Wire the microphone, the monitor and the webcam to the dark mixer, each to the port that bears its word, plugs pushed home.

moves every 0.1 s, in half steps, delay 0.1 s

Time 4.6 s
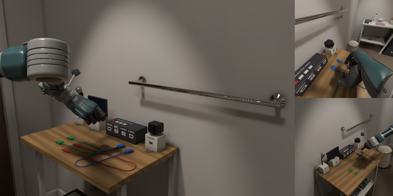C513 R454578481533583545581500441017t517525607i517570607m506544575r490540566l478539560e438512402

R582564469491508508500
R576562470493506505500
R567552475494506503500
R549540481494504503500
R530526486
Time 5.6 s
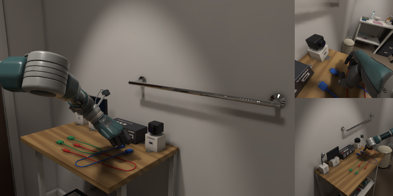C513 R477597472530588536576500436017t517525606i517570607m506544575r490540566l478539560e437520397

hold
R496498499
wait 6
R504512511
R512528522
R516540530500502500500
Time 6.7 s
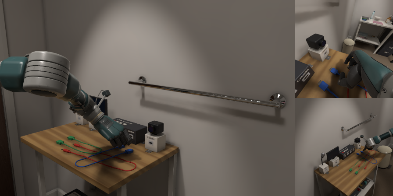C513 R477598473530588536576500436017t517525606i517570607m506544575r490540566l478539560e438520398

R516542530
R513540524500502500500
R509536517e503508538
R503526507
R500518502
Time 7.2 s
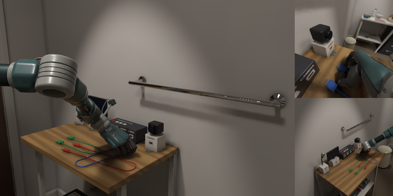C513 R482609479531588535576500434017t517525606i517570607m506544575r490540566l478539560e439522410

R498514498
R498510498
hold
hold
hold
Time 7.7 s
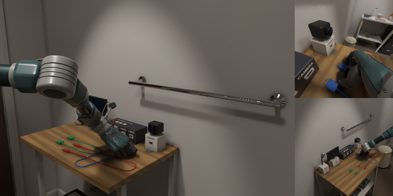C513 R482611479531588536576500435017t517525606i517570607m506544575r490540566l478539560e439523412

Rt500502500i500498500
Rt500505500i500495500
R498498498
Ri501495500
Ri501495500
hold
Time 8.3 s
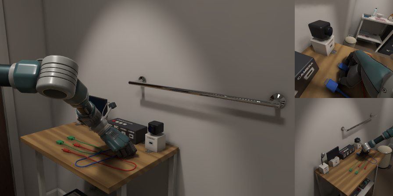C513 R482611479531588536576500435010t518530606i518564608m506544575r490540566l478539560e439523412

Rt500498500i499500500
Rt500505498i501493497m500500498r500500498l501501499
Rt501514494i502486492m500500497r500500497l501501497
Rt502520490i504482488m500500497
Rt502517492i503484491m500500497r500500497l501500497
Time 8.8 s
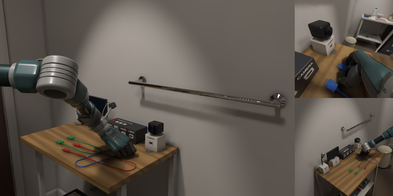C513 R482611479531588535576500435007t518530606i518562607m506544572r490540564l479540558e439523412

Rt501512495i502487494m500500497r500500497
Rt501509496i501490495m500500497l500500498
Ri499490495m500500497r500500497l500500498
Rm500500497l500500498
R498494500
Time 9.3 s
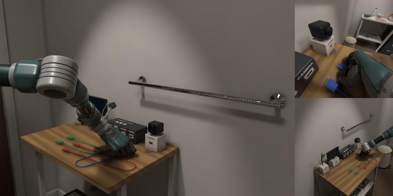C513 R482611479531588535576500435007t518531606i518562608m506544568r490540560l479540554e439523412

R496476499m500500497r500501497l500501498
R499458494
R513448481
R533454471t500509496m500501498r500501499l500501499
R554476472500498500500
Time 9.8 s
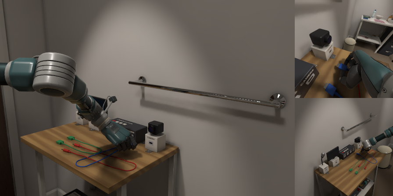C513 R483603477531588535576500435007t518531606i518562608m506544564r490541557l478541552e439521407

R563496480
R552510496i502489494r499501499
R534512508
R514508510t500510495i502488494r500501499
Rt499509495i502489494
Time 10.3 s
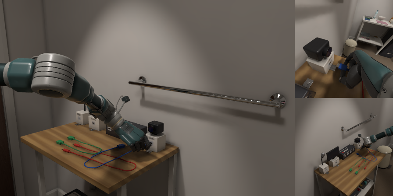C513 R496604475530588536576500435007t517531606i518562608m506545563r490542556l478541551e439521406

R498498498
Rt500508496
hold
hold
hold
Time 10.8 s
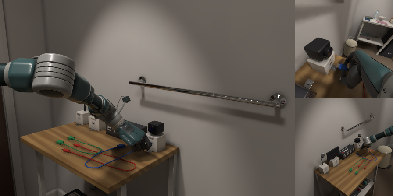C513 R496604475530588536576500435007t516531606i518562608m506545563r490543556l478541551e439522406

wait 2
R505498507501496496500
R513500514501492494500
R515500516501492494500
R513498514
R508496513
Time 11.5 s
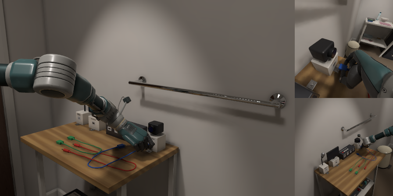C513 R499604478532587538579498439007t516531606i518562608m506545563r490543556l478541551e439522408

R506498511e504494522
R506498511500502498500e500494524
R504496509500504498500e500498524
R501496506500504500500t500509495i503488493e498504513
Rt500511494i503486492e499506506
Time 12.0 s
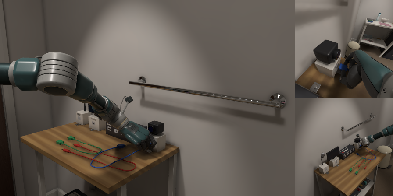C513 R501604480533587537578497437007t516531606i518562608m506545563r490543556l478541551e439521412

R499498504t501513493i503484490
Rt502515492i502482489
Rt503517491i502481487
Rt504518491i500480487
Ri501479486
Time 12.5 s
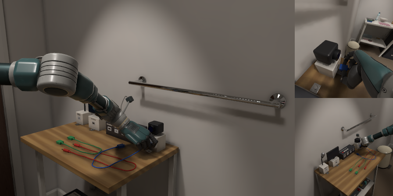C513 R502604480533587537577497437006t513532606i520562608m506545563r490543556l478541551e439522412

Rt505518490
Ri505478485
Rt506523485i505474480
Rt506525484i506473479
R497498507
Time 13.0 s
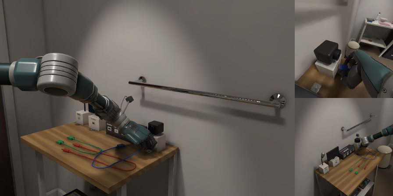C513 R501604480533587537577497437007t514532606i518562609m506545563r490543556l478541551e439522413

R500496510500500500500
R500496512500502498500
R501496516500502498500
R501496516
R501496514500500500500
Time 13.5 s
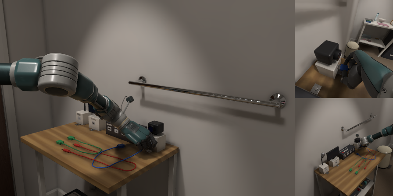C513 R502604480534587535576496435006t512533606i518563609m506545563r490543556l478541551e439522414

R498496513
hold
hold
hold
hold
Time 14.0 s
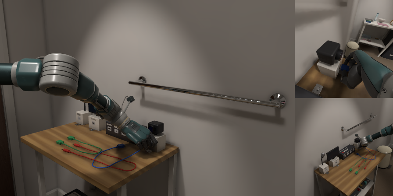C513 R502604482534587535576496435006t514533606i518563609m506545563r490543556l478541551e439522415

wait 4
R497496505t503513493i503484491
R498498500t499500500i500499500
Rt500499500i500501500
Rt500498500i500502500
R498498500t501497500i500502499
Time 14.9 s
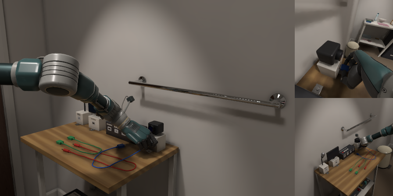C513 R502604482534587536576496435007t513532606i518564609m506545563r490543556l478541551e439522415

R497500496t500496501i499502500
R487500486500500502500t500496500i499504500
R480500477501500504500t501498500m500499503r500499502l500499501
R477500474501500506500t502499499i500501499m500499507r500499504l501497503
R480502477501500506500t502499500m500498507r500497505l501498505
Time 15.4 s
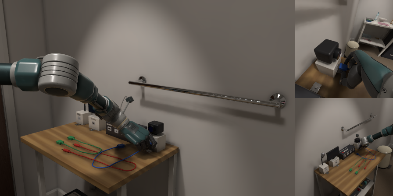C513 R501605480533587536577498436014t514527606i517568609m506544563r490542556l478541551e439522412

R485500486t502499500m500500506r500499506l500499503
Rm500500505l500500502
R496498499t501500500r500501503l500500502
Rr500500502
Rr500500502
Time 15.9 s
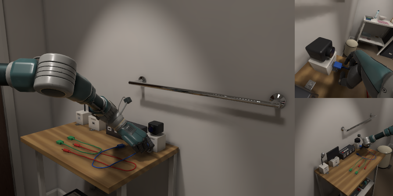C513 R498605477530588536576500436014t517526606i517568608m506543574r490541564l478539557e439522408

Rl501500502
R500498498r500500501
hold
Rl500500501
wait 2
R498498498t501505500i501495500
R498500498
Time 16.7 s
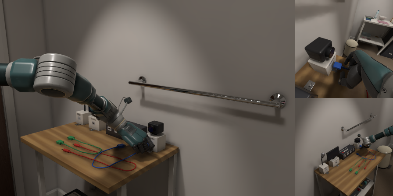C513 R498605476530588536576500436014t517526606i517568608m506543574r490540566l479539559e439522408

Ri501495500
Ri500495500
Rt500501500i500495500
Rt500501500i500495500
Rt500503500i501496500
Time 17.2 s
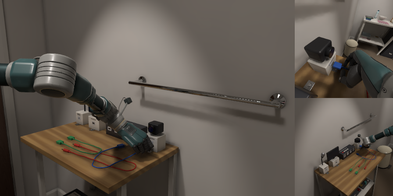C513 R498605476530588536576500436005t518532606i518559608m506543574r490540566l479539559e439522408

Rt500504500
Rt500504500
Rt500503500i500499500
Rt500499500
Rt500503498i500495497m500500499r500500499l500500499
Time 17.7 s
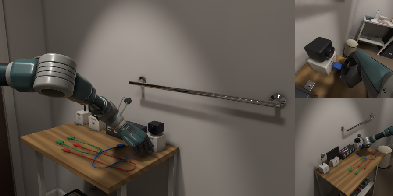C513 R498605476530588536576500436000t518536606i519556608m506543574r490540566l479539559e439522408

Rt500501500i499500500m500500501r500500501l500500501
Rt500502499i500498499m500501500r499500500l501500500
Rt501505498i501495498m500500497r500500497l500501498
Rt501503498i501497498r500500497l501500497
Rt500502499i500497499m500500497r500500497l501500497
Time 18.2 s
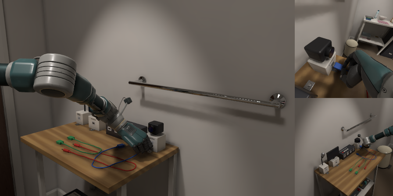C513 R498605476530588536576500436000t518537606i519554607m506544572r490540564l479539558e439522408

Rm500500497r500500497l501500498
Rt500501499i500498499m500500497l500500498
Rr500501498l500501498
R498496502t500502499i500498499
R500492510500502500500
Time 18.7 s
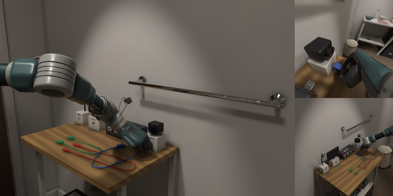C513 R498605476530588536576500436000t518537606i519554607m507543568r490541561l479540555e439522408

R503490518500506500500
R506492523500510500500
R509494529500510498500t501501500m500500501l500500501
R511492535502510498500r500500501
R511492535502506500500t502500500i501495498
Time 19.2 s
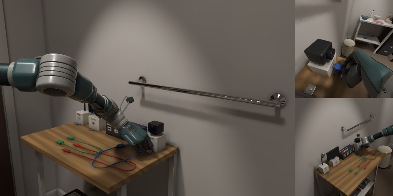C513 R499605477533588533571499430000t516539604i519556608m507543568r490541560l479540555e439522412

Rt502501500m500501499r500500499l500500499
Rt501503499i501494498
Rt501504499
R507498525i501493498
R505498517t501502499i501496499
R501498504500498500500t500499500i500499500
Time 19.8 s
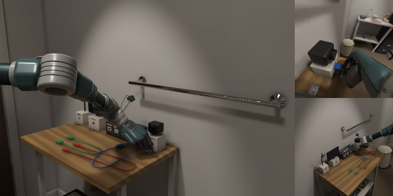C513 R499604478534588532569500428000t517538605i519556607m507544567r490541560l478540554e439522415

R500500498i500501500
R500500500500500500500t500498500i500502500
R496486499t500497501i500503501
R488466492t500496501i499504501
R469454487t500490501i498511500m500500502r500500502l500500502
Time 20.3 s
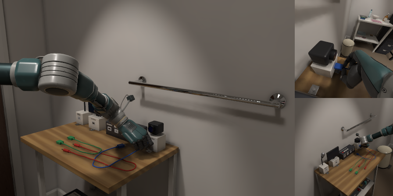C513 R499603478534588533570500428000t516536605i519558607m507544567r490541560l478540554e439522414

R441458489t501491502i499509500m500499505r500500503
R416470507r500500504e498482490
R404486530t501498501m500500504l500500502
R404506544500502500500
R412524543m500500502r500500502l500500502
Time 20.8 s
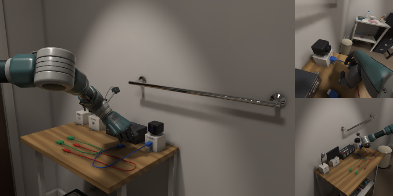C513 R482595480534588533569500428014t518527607i518567607m507544573r490541564l478540557e439518409

R429532534500502500500
R447530522
R468522512r500499501l501499502
R485510505
Rl500499501
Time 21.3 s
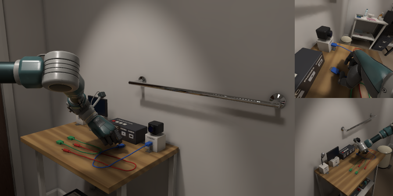C513 R468602487535588532568500427014t518526607i518567607m507543574r490540566l479540559e439520419

hold
hold
hold
Rl501500500
R498498500
hold
hold
hold
R498498500
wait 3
R509510515500506500500
R518524529500510500500
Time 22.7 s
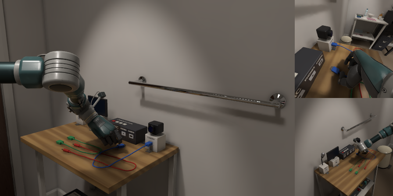C513 R468602487534588532568500427014t518526607i518567607m507543574r491540566l479539560e439521420

R518534531500508500500
R512534520500506500500
R505528507
R500520502
hold
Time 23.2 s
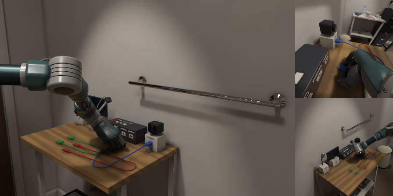C513 R472610492536588530564500423014t518526607i518567607m507543574r491540566l479539560e438525429

R496502499
R498500498
Rt499500500
Rt499503500i500498501
Rt499505500i500496501
Ri500495500
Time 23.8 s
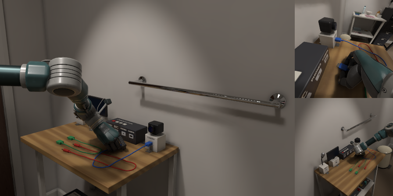C513 R472611492536588530564500423013t518528607i518567608m507543574r491540566l479539560e438526429

Rt500503500i501495500
Rt500502500i501495500
Rt500504497i501493496m500500499r500500499l500500499
Rt501513493i502487492m500500497r500500497l500500497
Rt502516491i503485490
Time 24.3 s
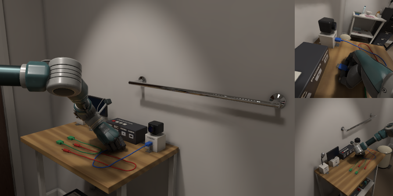C513 R472611492536588530564500423007t518530606i518561608m507543574r491540566l479539559e438526429

Rt501514494i503486493m500500497r500500497l501500497
Rt501511496i502489495m500500497r500500497l501501497
Rt500509496i501490495m500500497
Rm500500497r500500497l500500498
Rm500500497r499500497l500500498
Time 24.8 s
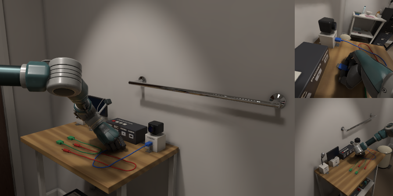C513 R472611492536588530564500423007t518531606i518562608m507543569r491540561l479540555e438526429

R498496498t501513494i503487493m500500497l500500498
R496478499500498500500t501515493i503485492m500500497r500501498l500501498
R498460498502496500500t501514493m500500497r500501498
R504458499502486500500t500509496i501490495l500501498
R513472502500478498500m500501498r500501499
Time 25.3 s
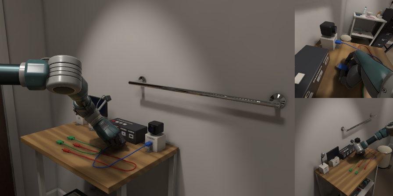C513 R472607492535588531565500424007t518531607i518562608m507544564r490540557l479541552e438524427

R515486505500478498500l500501499e505488481
R511494504500482500500m500501499r500502499e501492486
R505496503500490500500e501494492
R500498500500496500500
hold
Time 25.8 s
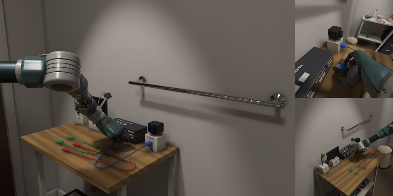C513 R475604493531588536576500435007t518531606i519562608m507545562r490542556l478542551e439521422

hold
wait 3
R503498507500500498500
R511500514499500496500
R513500518
R511498516
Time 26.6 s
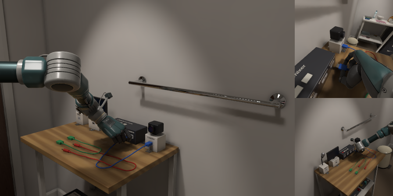C513 R477604495532588536576499435007t518531606i519562608m507545562r490542556l478542551e439521424

R508496513500502498500
R508498509
R506498509
R504498509
hold
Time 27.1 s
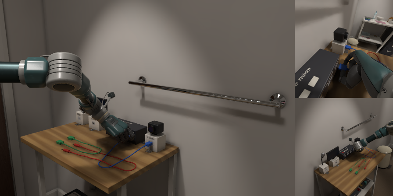C513 R479604498533588535575498434007t517531606i519562608m507545562r490542556l478542551e438522427

Rt502511494i501487493r499501500
Rt502513493i501486491
Rt503515492i503484490
Rt503518491i504482489
Rt503519489i505480487
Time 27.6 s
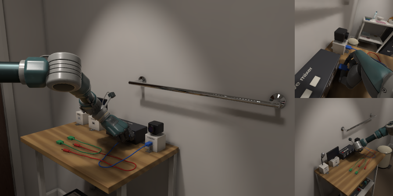C513 R480604499533588535576498434007t517531606i518562608m507545562r490543556l478542551e438522428

Rt503521488i505479486
hold
Rt503524485i505477483
Rt504526483i506475481
R500498502t504528482i506473480
R501496508498502498500
R505496513498504498500
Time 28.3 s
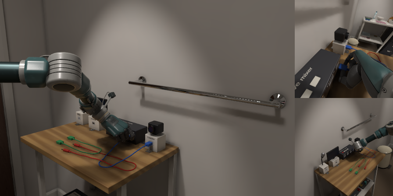C513 R480604499533588535576498434007t517532607i518562608m507545562r490543556l478542551e438522428

R505496513
hold
hold
hold
R499496504
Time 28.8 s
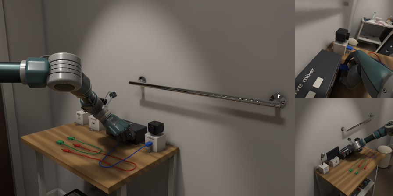C513 R481604500534588533574497433007t516532607i518562609m507545562r490543556l478542551e437522431

hold
R501496506
R501496508
hold
R501496508
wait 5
R501496504t503515492i503484491
R500498500500500500500t499500500i500499500
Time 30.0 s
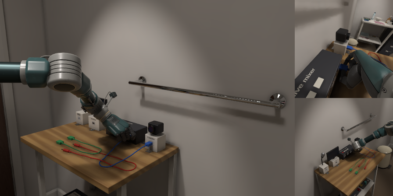C513 R481604500534588533574497433007t516532607i518562609m507545562r490543556l478542551e437522431

Rt500499500i499501500
Rt499498500i498502500
R500498500t500497500i499502500
R497498496t500497501i499502500
R492498487500498502500t501496500i499504499m500499504r500498503l500499503
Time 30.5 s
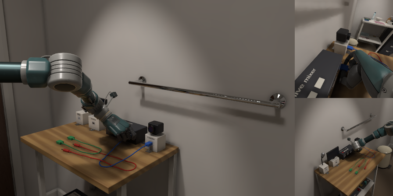C513 R481604501534588533574497433010t516530607i518565609m507545562r490543556l478542551e437522431

R484498481502496502500m500499506r500497504
R480500477503496504500i500502499m500501507r500498507l501498506
R480500481t501500500m500500506l500499503
R488500488500498502500i500499500m500500506r500500504
Rl500500502
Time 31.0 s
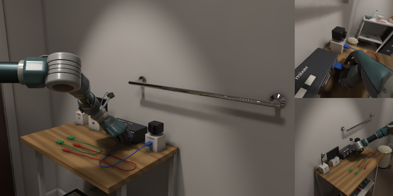C513 R478604496531588535576500435015t517526607i517568608m507544571r490540563l478540556e438522425

Rr500500502
R498498500r500500502
Rt500502500i500497500l501500502
Rt501505500i501495500
Ri501495500
Ri500495500
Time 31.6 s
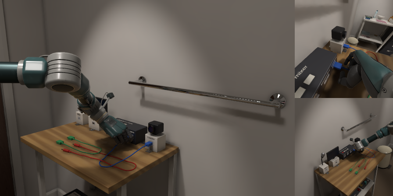C513 R478605496530588535576500435011t517528607i517565608m507544574r490540566l479539559e438522425

Ri500495500
Rt500501500i501495500
Rt500502500i501496500
Rt499503500
Rt500504500
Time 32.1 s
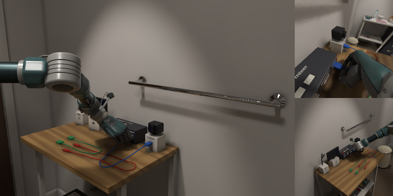C513 R478605496530588535576500435003t518533607i519557608m507544574r490540566l479539559e438522425

Rt500504500
Rt500500499
Rt500503497i500494497m500500499r500500499l500500499
Rt501509494i502489494m500500497r500500497l500500498
Rt502514491i503485490l501500497
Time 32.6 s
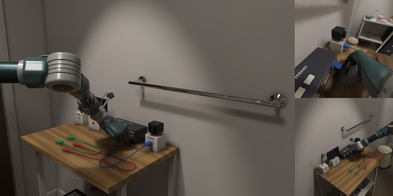C513 R478605496530588535576500435000t518536606i519556608m507544574r490540566l479539559e438522425

R496498501t501512494i502488493m500500497r500500497
Rt501510495i501489494m500500497r500500497l501501498
Rt501506498i501493497m500500497l500500498
Rt500502500i500497499m500500497r500500497l500500498
Rt500501500m500500497l500500498
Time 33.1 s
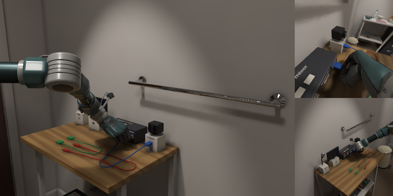C513 R477605496530588535576500435000t518538605i519553607m507544569r490540561l479540555e438522425

Ri500497499r500501498
hold
Rm500500501r500501500l500500501
Rr500501501
R501498506500504500500t500501500i500497499m500500502r500500502l500500502
R502498512500506500500i500498499m500500503
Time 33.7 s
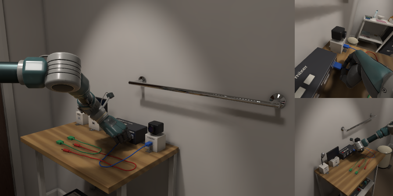C513 R478604496530588535576500435000t517537606i519554608m507544567r490541560l478540554e438522425

R505496515500508500500r500500502l501500502
R506496519502510500500t501500500m499500503r500500502
R508496523502510498500
R509494527502508498500l500499501
Rt501501500i501496500m500500501
